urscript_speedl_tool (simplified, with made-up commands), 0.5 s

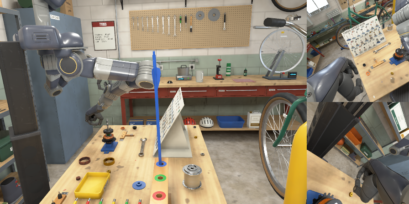R -336 420 1113, -3 97 24, -98 -8 20, 0, tips 17 37 106, 19 53 107, 7 44 68, -10 41 60, -21 40 55. L -325 281 1376, -2 97 -26, -99 1 11, 5, tips 17 -33 106, 18 -61 108, 7 -44 74, -10 -40 66, -21 -39 60. Base. Camera 1393, -1 26 97, 100 3 0

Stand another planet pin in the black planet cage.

right: speedl(in_tool([0.038, 0.000, -0.013, -0.17, 0.06, -0.69]), a=5)
right: rq_move(255)
right: set_thumb([0.000, 0.000, 0.000])
right: set_index([0.000, 0.000, 0.000])
right: set_middle([0.000, 0.000, 0.000])
right: set_ring([0.000, 0.000, 0.000])
right: set_little([0.000, 0.000, 0.000])
left: speedl(in_tool([0.000, 0.000, 0.000, 0.00, 0.00, 0.00]), a=5)
left: rq_move(242)
left: set_thumb([0.000, 0.000, 0.000])
left: set_index([0.000, 0.000, 0.000])
left: set_middle([0.000, 0.000, 0.000])
left: set_ring([0.000, 0.000, 0.000])
left: set_little([0.000, 0.000, 0.000])
set_base([0.000, 0.000, 0.000])
